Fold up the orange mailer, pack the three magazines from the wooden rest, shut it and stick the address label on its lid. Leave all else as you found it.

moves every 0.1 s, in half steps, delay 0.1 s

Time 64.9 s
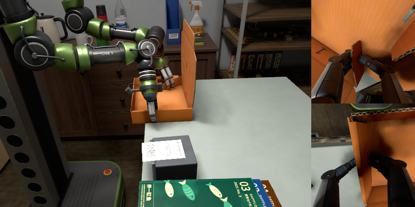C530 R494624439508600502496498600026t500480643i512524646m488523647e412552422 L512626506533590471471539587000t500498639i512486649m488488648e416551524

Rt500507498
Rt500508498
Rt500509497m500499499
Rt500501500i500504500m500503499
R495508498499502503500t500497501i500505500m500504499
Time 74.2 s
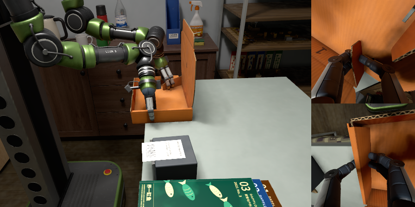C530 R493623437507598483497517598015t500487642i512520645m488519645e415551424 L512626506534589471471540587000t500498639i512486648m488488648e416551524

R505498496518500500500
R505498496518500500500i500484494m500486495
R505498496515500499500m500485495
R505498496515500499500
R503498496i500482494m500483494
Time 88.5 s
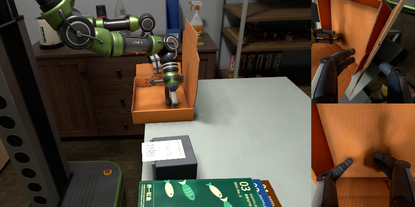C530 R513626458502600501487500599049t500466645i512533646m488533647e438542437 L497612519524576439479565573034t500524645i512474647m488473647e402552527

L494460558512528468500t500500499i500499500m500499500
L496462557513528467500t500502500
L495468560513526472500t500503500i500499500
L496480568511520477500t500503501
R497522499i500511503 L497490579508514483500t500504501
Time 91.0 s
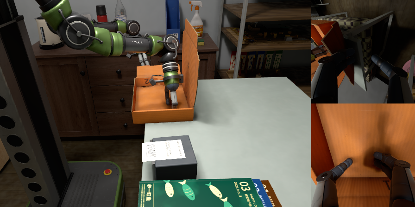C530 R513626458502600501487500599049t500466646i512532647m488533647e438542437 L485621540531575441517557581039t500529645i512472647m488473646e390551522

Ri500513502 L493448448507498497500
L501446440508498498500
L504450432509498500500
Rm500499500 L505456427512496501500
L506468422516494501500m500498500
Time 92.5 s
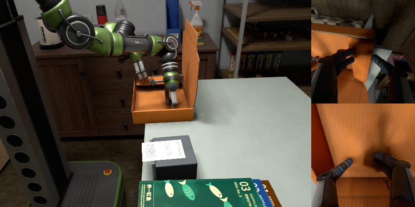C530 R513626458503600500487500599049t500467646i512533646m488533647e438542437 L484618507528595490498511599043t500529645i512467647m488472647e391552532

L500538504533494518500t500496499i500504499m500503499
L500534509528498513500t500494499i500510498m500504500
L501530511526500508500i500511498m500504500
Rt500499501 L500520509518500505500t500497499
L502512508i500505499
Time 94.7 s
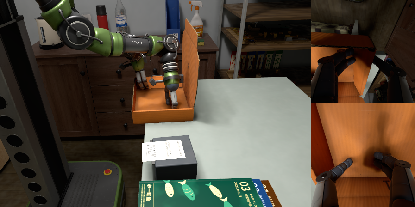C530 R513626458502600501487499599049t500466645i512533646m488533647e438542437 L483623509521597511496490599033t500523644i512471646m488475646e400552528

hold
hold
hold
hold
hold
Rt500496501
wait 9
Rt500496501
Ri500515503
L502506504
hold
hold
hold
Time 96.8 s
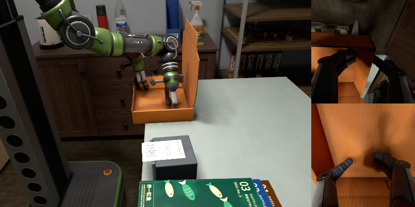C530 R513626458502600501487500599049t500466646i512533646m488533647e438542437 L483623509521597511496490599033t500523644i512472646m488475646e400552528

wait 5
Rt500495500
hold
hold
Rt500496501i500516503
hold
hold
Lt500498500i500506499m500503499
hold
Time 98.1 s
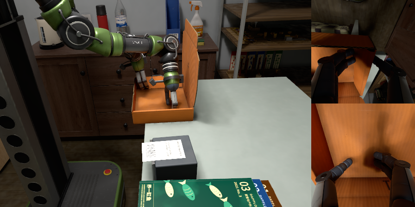C530 R513626458502600501487499599050t500466645i512532646m488533647e438542437 L483624509521597511496490599033t500523644i512472646m488475646e400552528

Rt500496502i500517503
hold
Lm500502500
Li500504499
L501504506t500503501i500502500m500499501
Lt500507501i500499500m500496500
Lt500508501i500498500m500495500
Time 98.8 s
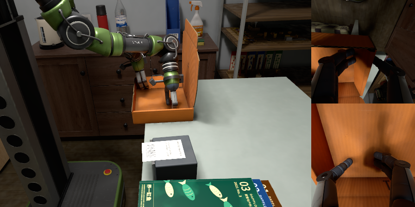C530 R513626458502600501487500599049t500466646i512533647m488533647e438542437 L483624509521597511496490599032t500523644i512472646m488476646e400552528

Lt500506501i500499500m500495500
hold
L502504504
Lt500495500i500500501m500504500
Li500500501
Ri500517502 Lt500495500i500501500
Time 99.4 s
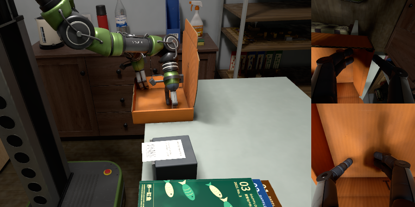C530 R513626458502600501487500599049t500466646i512533647m488533647e438542437 L483624510521597510496490599041t500528646i512469647m488472646e400552528

Lt500495500m500499500
Lt500495500
Lt500495500i500501500
Lt500495500
Lt500495500i500501500
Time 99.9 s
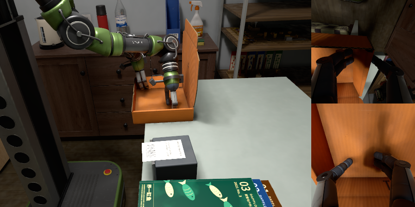C530 R513626458502600500487500599049t500466646i512533646m488533647e438542437 L483624510521597510496490599034t500520645i512468647m488471646e400552528

Ri500518503 Lt500495500
Lt500495500
Rt500495501 Lt500495498i500506499m500504499
Lm500505499
Lt500494497i500508499m500507499
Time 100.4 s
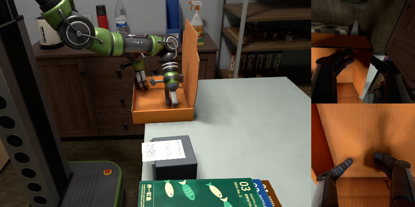C530 R513626458502600501487500599049t500466646i512533646m488533647e438542437 L483624510521597510496490599029t500516645i512468647m488471646e400552528

Lt500493497i500508498
Lt500492497m500506499
L503502501498500501500t500492497i500508499m500506499
L504500503494500501500t500491497i500507499m500506499
L504500503491500500500t500490496i500507499m500507499
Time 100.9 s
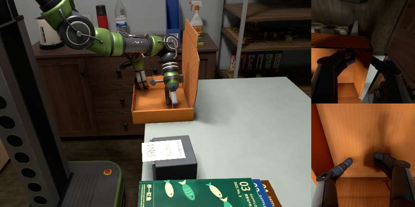C530 R513626458502600501487500599049t500466646i512532646m488533647e438542437 L483624510520597510496491600024t500514645i512472646m488475646e400552528

L502500504491500500500t500489496i500508498m500507498
Ri500519502 L502500504491500500500t500489496i500509498m500508498
L502500504491500500500t500489496m500509498
L502500504491500500500t500488495i500509498m500509498
L502500504491500500500t500488495i500510498m500511497
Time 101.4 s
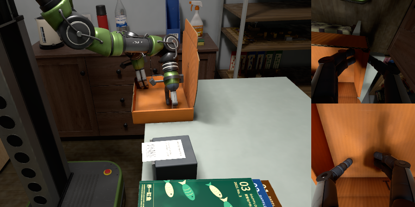C530 R513626458502600501487500599049t500466645i512533646m488533647e438542437 L483624511521598503496498600020t500511644i512474646m488476646e397552529

L503500505491500500500t500487495i500511498m500512497
L503500505491500500500t500487494i500512497
L503500505491500500500t500486494i500513497m500514496
L503500505491500500500i500514496m500515495
Lt500486493i500515496m500516495
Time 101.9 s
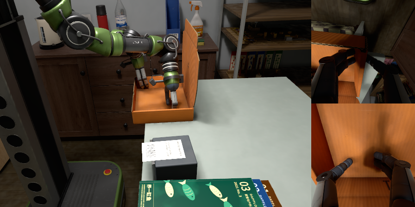C530 R513626458502600501487500599049t500466645i512533646m488533647e438542437 L483624512521598497496504600017t500509644i512474646m488476646e395552530

hold
Lt500485492i500516495m500518494
hold
Lt500484492i500518495m500519494
hold
Lt500483491i500519494m500520493
Rt500494501
L502498504498500501500t500481490i500520493m500521492
L503498505496500500500
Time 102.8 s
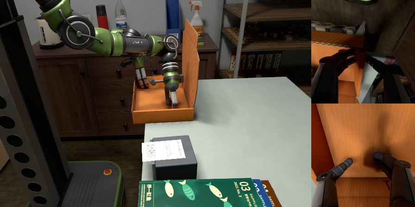C530 R513626458502600501487500599049t500466645i512533646m488533647e438542437 L483624512521598495496506600017t500509643i512474646m488476646e395552530

L502498508494500501500
L502498508493498499500
L502498508493498499500
Ri500519503 L500498509493498499500t500483491i500521493m500523492
L501498511491500500500
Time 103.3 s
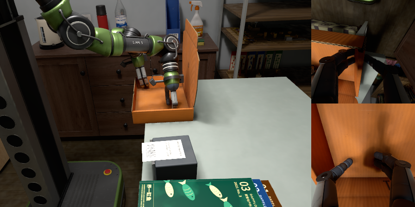C530 R513626458502600501487499599049t500467645i512533646m488533647e438542437 L483624512521597490496511599016t500508643i512474646m488476646e393552530

L500498513
L499498512492500502500
Rt500500501i500504501m500499500 L500498509491500500500
Rt500506499i500493499m500496499 L499498507491500500500
Rt500512498i500487498m500492499 L500496509491500500500
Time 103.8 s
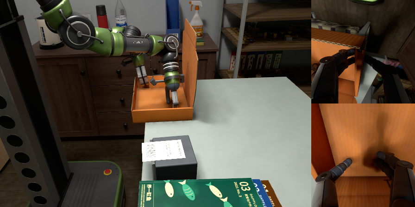C530 R514626459503600501487499599054t500465645i512541647m488532646e438542437 L483624514521596484496517598015t500508643i512475646m488476646e391552531

Rt500517497i500482498m500489498 L498496510491498500500
Rt500516497 L499496512491498500500
R491528495t500511498i500483499m500495499
Rt500501500i500485500m500501500 Lt500485492m500524490
Rt500495502i500488501m500505501
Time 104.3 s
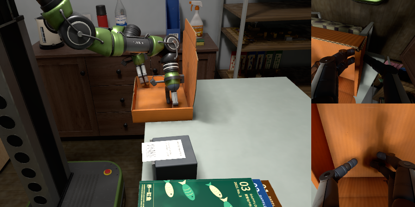C530 R514626459503600503487498599035t500478642i512539645m488522645e438542437 L483624514522595479496522597015t500507643i512475646m488475647e390552530

Rt500494502i500490501m500506501
Rt500492502i500491501m500506501
Rt500491503m500506502 Lt500486493i500521492m500525490
Ri500492502
Rt500490503i500493502
Rm500506502
Rm500506501
L498496505504500500500t500492497i500513496m500516495
R494526492497500499500t500490503i500494501 L499494498518502500500t500499499i500502499m500503499
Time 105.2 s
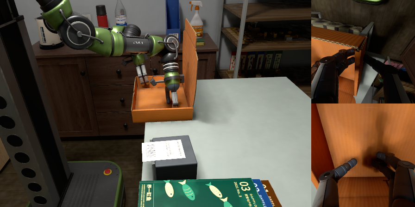C530 R514626459503600503487498599038t500477643i512538645m488527646e438542437 L483624514522595479496522597015t500507643i512475646m488475647e390552530

L500494491529502500500t500501500i500499500m500499500
R495526494500500500500 L502496486539502499500t500502500i500498500m500498500
R497526495502500499500 L502500481543500498500t500502500
R497528495504500500500 L502502481546500498500
R500528496504500500500 L502502481546500498500t500499499
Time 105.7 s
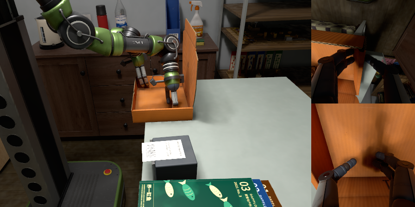C530 R514626460503600503487497599041t500475643i512537646m488530646e438542437 L483623513523597500497501600023t500511644i512471647m488472647e396552530

R499528494504500500500 L504500485547500500500
L503500488541502498500t500496498
L504500489529502500500t500495498
Lt500494497i500502500m500501500
Lt500492497m500503500
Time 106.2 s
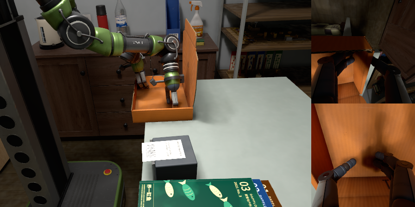C530 R514626460503600504487496599041t500475643i512536646m488531646e438542437 L483623512524594526497474597026t500515645i512471646m488472647e403552527

L503500496t500491496m500505500
Lt500490496m500505500
Lm500505500
Lt500489495i500502500
Lt500490495i500501500m500504499
L504500494i500499500m500503499
R499528494 Lt500489494m500504498
L505500491t500503497i500495500m500500498
L504498489i500497500m500503498
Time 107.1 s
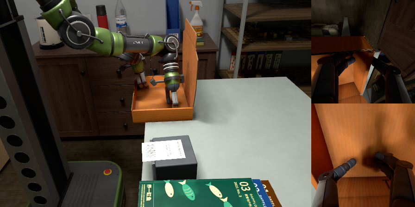C530 R514626460503600504487496599041t500475643i512536646m488531646e438542437 L483623512523593527498473596024t500514644i512471646m488474647e403552526

L503498488t500511499i500490501m500497499
L503500488502498499500t500511500i500491501m500497500
Lt500511501i500495500m500496500
Li500497500m500496500
Lt500504502m500497500
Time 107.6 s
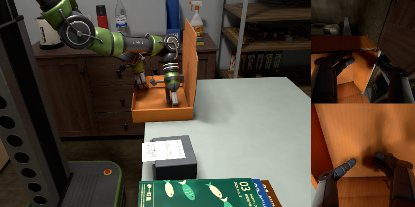C530 R514626460503600504487496599041t500475643i512536646m488531646e438542437 L483623510524593527497473596044t500529643i512464646m488471646e404552526

Lt500501502m500499501
Lm500499501
Lt500499501
Lm500500501
hold
L503502501499500503500
R499530494 L504500500495498509500
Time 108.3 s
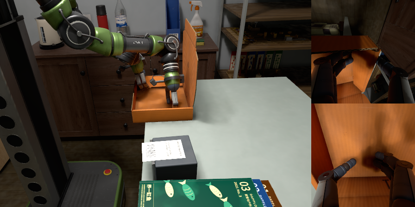C530 R514626460503600504487496599041t500475643i512536646m488531646e438542437 L483623510524593527497473596047t500531646i512464646m488470647e404552526

L505500502493498512500i500498501m500501501
Li500501500m500501500
Li500504500
Li500507500
Li500507500m500502500
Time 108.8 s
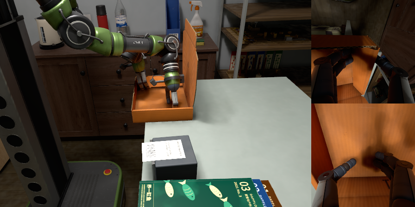C530 R514626460503600504487496599041t500475643i512536646m488531646e438542437 L483622510519595524497476597047t500531646i512464647m488469647e404552525

Lt500497500i500502500m500501500
Lt500495500i500500499
Lt500495500
Lt500495500
Lt500495500
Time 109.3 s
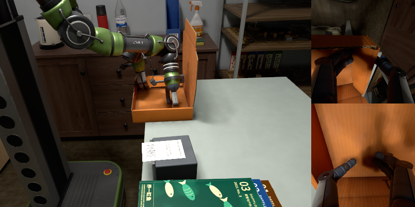C530 R514626460503600504487496599041t500475643i512536646m488531646e438542437 L483622510519595524497476597041t500526646i512466646m488469647e404552525

Lt500495500
Lt500495498i500505500m500506499
Lt500495498
Lt500493497i500507499m500508498
Lt500493498i500507499m500508498
Lt500492498
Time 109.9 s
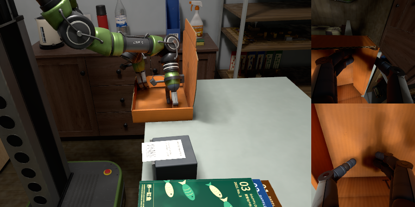C530 R514626460503600504487496599041t500475643i512536646m488531646e438542437 L483623510519595524497476597036t500523645i512468646m488471646e404552525

L504502498t500491497i500506499m500508498
Lt500490497i500507499m500508498
L503504496t500490497i500506499m500506499
L503506496t500489497i500506499m500506499
Lt500488496i500506499m500506499
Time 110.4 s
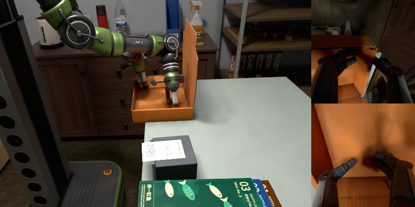C530 R514626460503600504487496599041t500475643i512536646m488531646e438542437 L483623511519595524497476597028t500520644i512473646m488477645e404552525

Lt500487496i500506499m500506499
Lt500486496i500506499m500507499
Lt500485495i500506499
L504506494t500485495i500506499m500506499
Lt500484494
